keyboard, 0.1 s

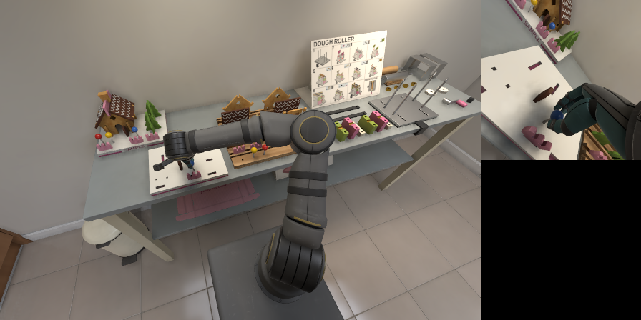R -180 546 415, 10 100 -2, -30 5 95, 17, tips 13 23 105, 18 53 105, 3 53 106. Base. Head -18 52. Camera 1471, 0 79 62, 100 0 0

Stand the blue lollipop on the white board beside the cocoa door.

> d1 j1 x15 middle 0 -1 0
